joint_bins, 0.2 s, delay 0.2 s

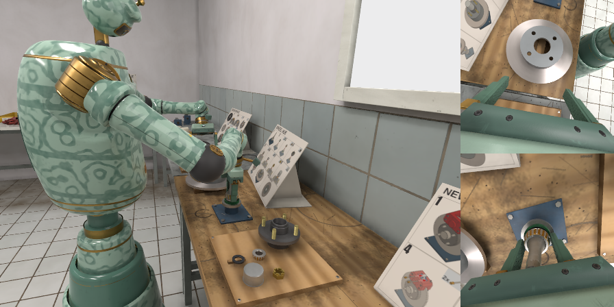R joints 59 17 -74 87 91 -107 99, 448 -40 63, 0 7 -100, 0 -100 -7, 51. L joints 31 66 -29 90 126 -98 -50, 428 388 136, 1 -48 -88, -100 -1 -1, 110. Torso joints 370. Base. Camera 190 -911 479, 27 92 -27, 96 -27 2

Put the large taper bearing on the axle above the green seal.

128 128 128 128 128 128 128 109 128 128 128 128 128 128 128 255 128 128 128 128
